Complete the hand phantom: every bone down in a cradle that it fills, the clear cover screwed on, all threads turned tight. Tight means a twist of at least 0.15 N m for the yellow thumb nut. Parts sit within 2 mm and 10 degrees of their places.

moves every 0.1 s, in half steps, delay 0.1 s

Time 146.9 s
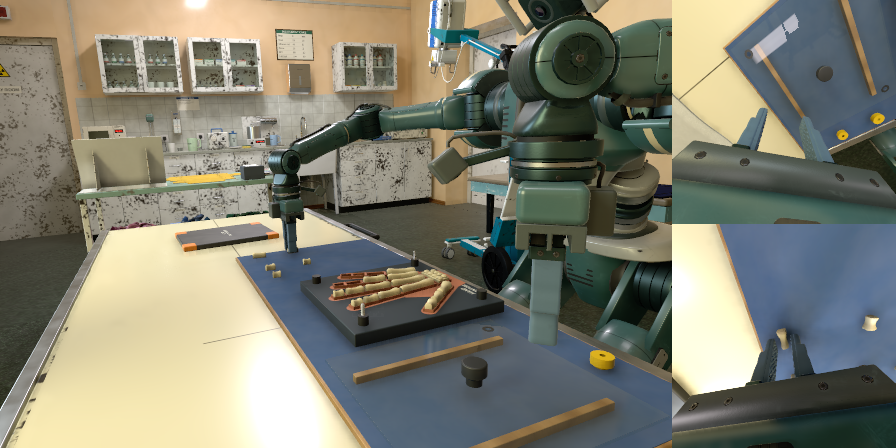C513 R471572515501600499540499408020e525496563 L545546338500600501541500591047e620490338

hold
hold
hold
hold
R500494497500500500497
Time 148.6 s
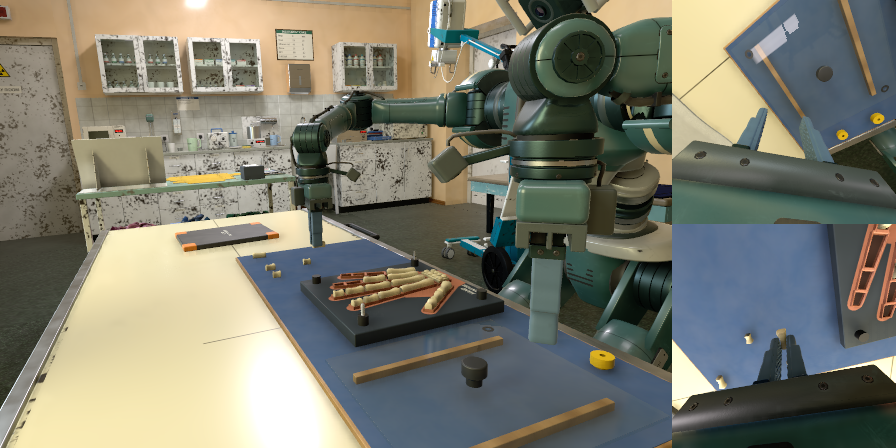C513 R491558470500600500530500404009e516489543 L545546338500600501541500591047e620490338

R547500395499508498500e486502411
R545500397500506500500e492498409
R543502403498506501500e497502412
R536508421498506501500e502508429
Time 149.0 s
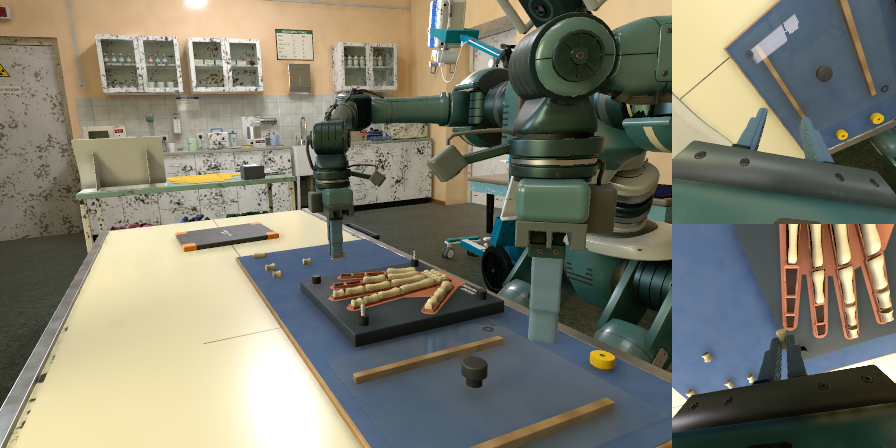C513 R502558448500600500524500403009e513489523 L545546338500600501541500591047e620489338

R526512441500504500500e504508442
R517518465499502498500
R508520484
R502516496
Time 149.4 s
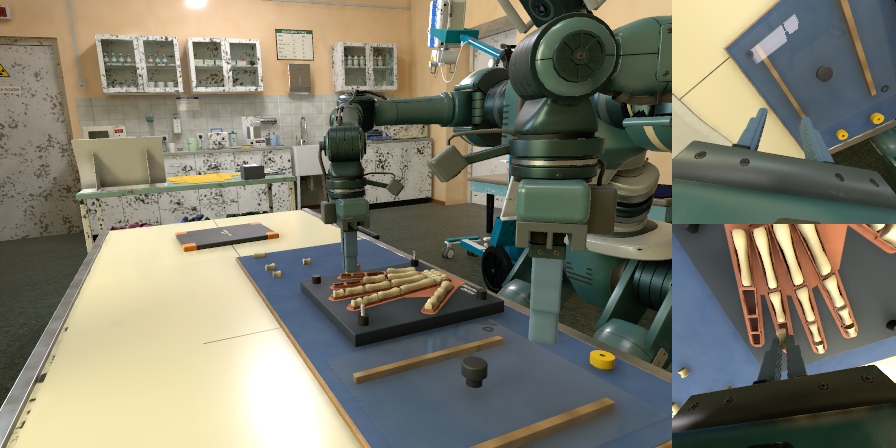C513 R507562436501600500521500402009e513492510 L545546338500600501541500591047e620489338

R499508498
hold
hold
hold
R500508500
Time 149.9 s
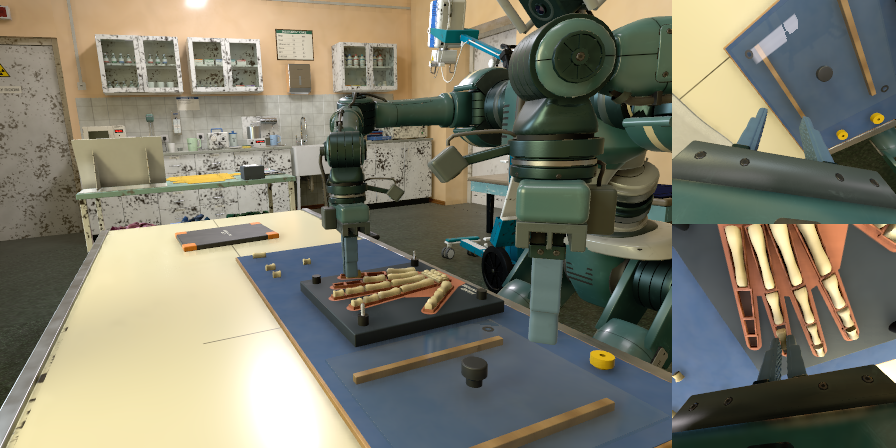C513 R507563436500600499522499402009e513493510 L545546338500600501541500591047e620489338

R500514500
R501516502
R498512501
R498508501
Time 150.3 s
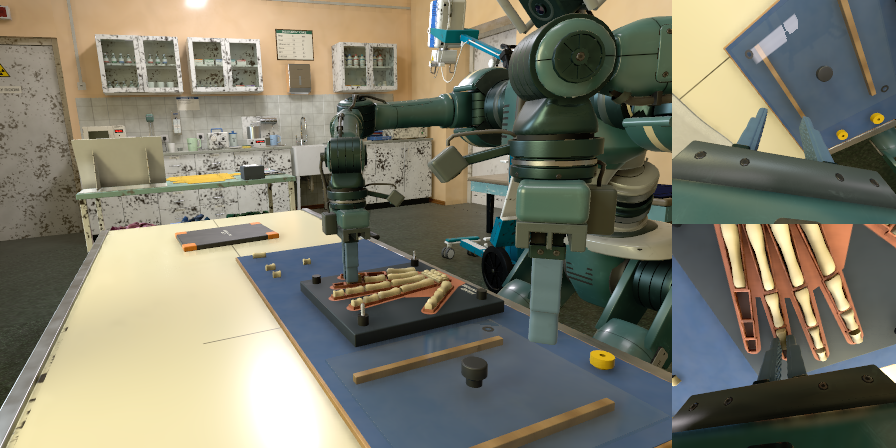C513 R507566436501600499522499402009e514494510 L545546338500600501541500591047e620489338

R500504500
hold
R500502500
hold
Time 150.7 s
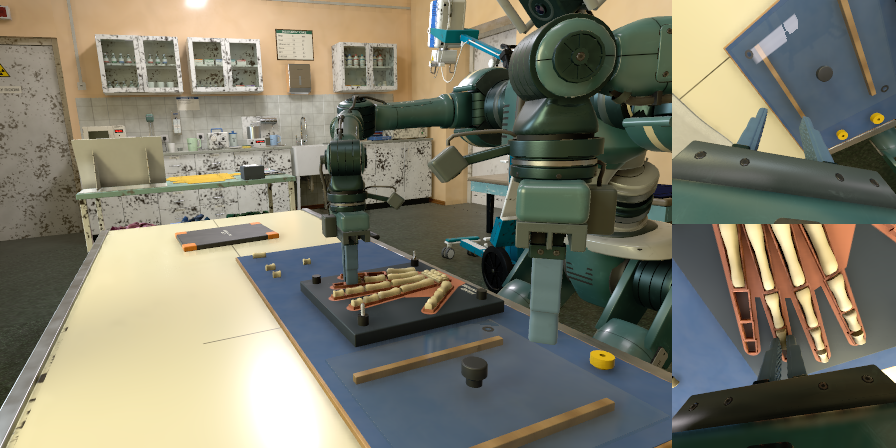C513 R507567436501600499522499402009e514495510 L545546338500600501541500591047e621489338

hold
R500500500500500500506
hold
hold
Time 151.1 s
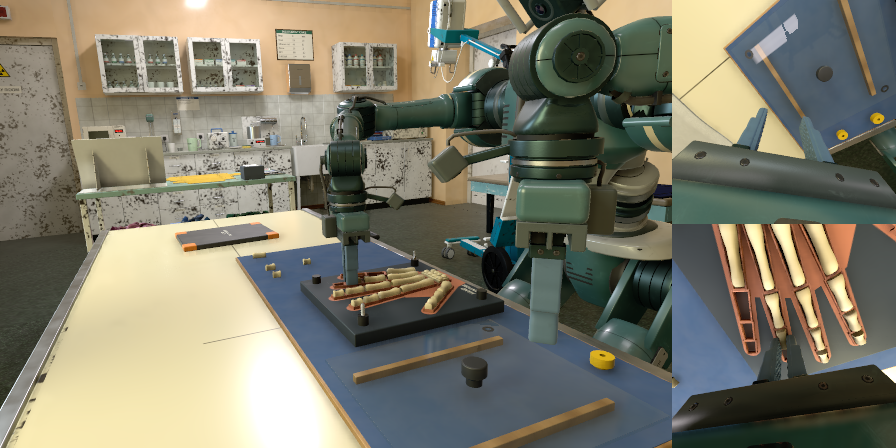C513 R507567436501600499522499402014e514495510 L545546338500600501541500591047e620489338

hold
R500498500
R500492500
R497484502
R484470512
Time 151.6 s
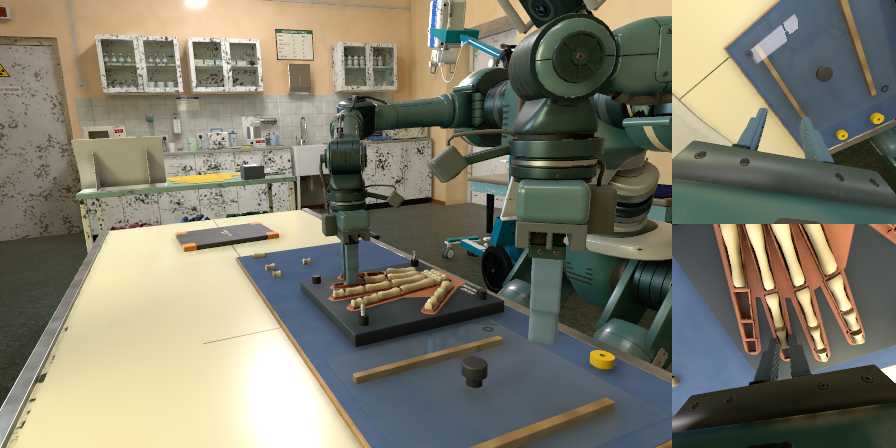C513 R507566436501600499522499402015e514494510 L545546338500600501541500591047e620489338

R471460524501500502508
R450468540
R433482555500498500500e498488544
R419492565e499494548
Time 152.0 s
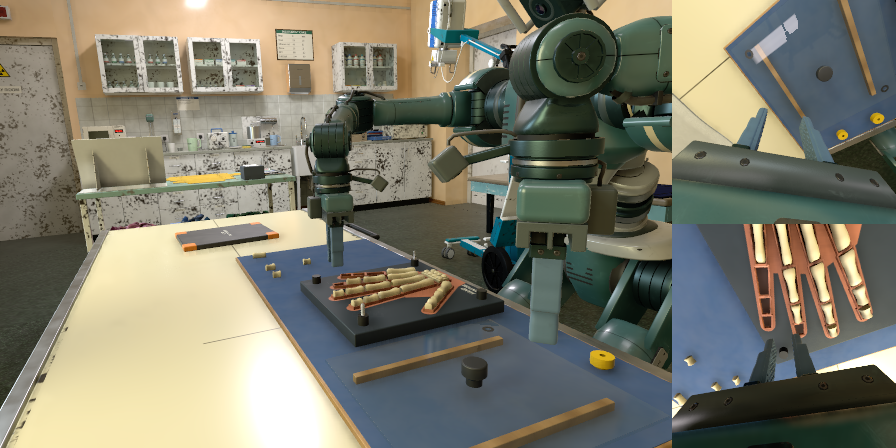C513 R498559443500600500522500402023e513491515 L545546338500600501541500591047e620489338

R411498571500498500500e499500543
R409506572500498500500
R415516570500498500500
R425526561500498500500
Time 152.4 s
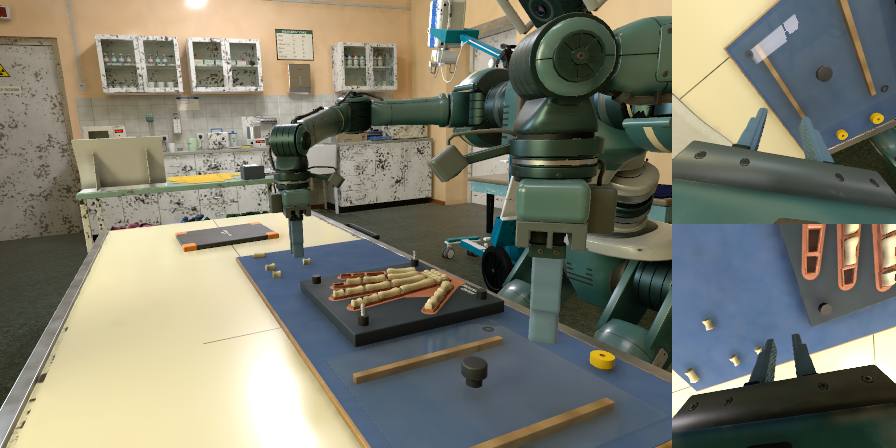C513 R479559458500600499523499403023e513491524 L545546338500600501541500591047e621489338

R440534550
R461536531501498502500
R478532517
R492520506
